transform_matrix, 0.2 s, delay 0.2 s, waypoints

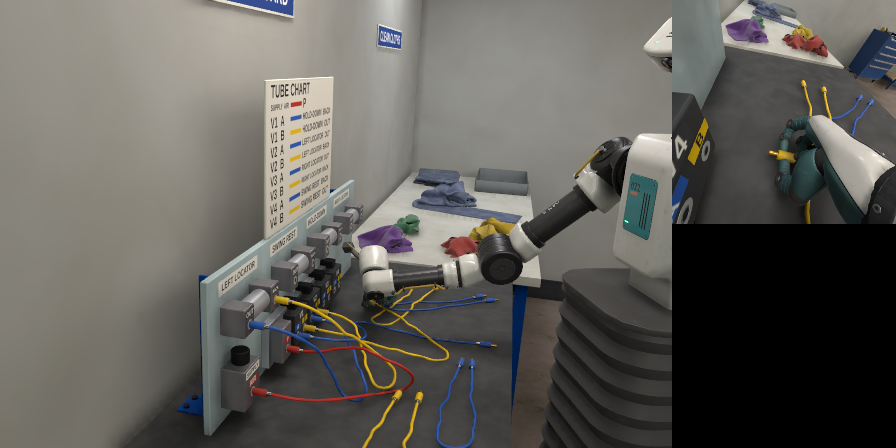R 483 -528 846, 25 -26 -93, -73 -69 -1, 0, tips 16 35 105, 25 57 108, 7 44 68, -10 40 60, -21 40 54. Base. Camera 728 1016 1510, -9 -96 -26, -100 8 3
matrix: 0.639 -0.727 0.250 0.483 -0.681 -0.686 -0.256 -0.528 0.358 -0.007 -0.934 0.846; gripper: 0.000; thumb: 0.016 0.035 0.105; index: 0.025 0.057 0.108; middle: 0.007 0.044 0.068; ring: -0.010 0.040 0.060; little: -0.021 0.040 0.054
base: 0.000 0.000 0.000

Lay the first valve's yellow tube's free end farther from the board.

matrix: 0.639 -0.727 0.250 0.483 -0.680 -0.687 -0.256 -0.528 0.358 -0.007 -0.934 0.876; thumb: 0.020 0.046 0.100; index: 0.021 0.045 0.101; middle: 0.007 0.044 0.064; ring: -0.010 0.040 0.059; little: -0.021 0.041 0.052
base: 0.000 -0.001 0.000
